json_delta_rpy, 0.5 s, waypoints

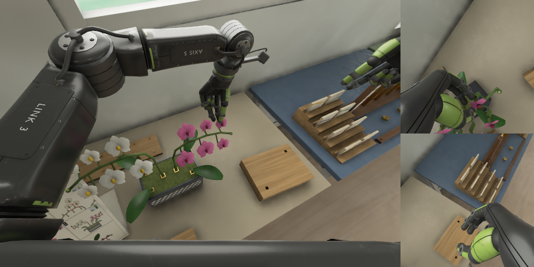R 431 -367 435, -2 55 -83, 44 -74 -50, 25, tips 15 27 124, 23 67 125, 6 67 125, -10 40 66, -21 39 60. L 439 -59 290, -62 -2 -79, -72 -38 58, 12, tips 14 -31 124, 24 -59 125, 4 -57 124, -10 -42 58, -21 -41 53. Base. Head 0 54. Camera 96 -3 684, 58 0 -81, 0 -100 0

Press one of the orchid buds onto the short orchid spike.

{"right": {"position": {"x": 0.0, "y": -0.1, "z": -0.1}, "rotation": {"roll": 0.0, "pitch": 0.1, "yaw": 0.0}, "thumb": {"thumb_x": 0.0, "thumb_y": -0.4, "thumb_z": -0.5}, "index": {"index_x": -0.1, "index_y": 0.3, "index_z": 0.1}, "middle": {"middle_x": -0.1, "middle_y": -0.8, "middle_z": -0.2}, "ring": {"ring_x": 0.0, "ring_y": 0.1, "ring_z": 0.1}, "little": {"little_x": 0.3, "little_y": -0.5, "little_z": -0.7}}, "left": {"position": {"x": 12.1, "y": 3.3, "z": 17.3}, "grip": 0.27, "thumb": {"thumb_x": 1.2, "thumb_y": 4.9, "thumb_z": 0.2}, "index": {"index_x": 0.3, "index_y": -8.7, "index_z": 1.0}, "middle": {"middle_x": 2.2, "middle_y": -10.0, "middle_z": 1.4}, "ring": {"ring_x": 0.0, "ring_y": 0.6, "ring_z": 6.2}, "little": {"little_x": -0.1, "little_y": 0.8, "little_z": 5.4}}, "base": {"forward": 0.1, "left": -0.2, "turn_left": 0.0}}
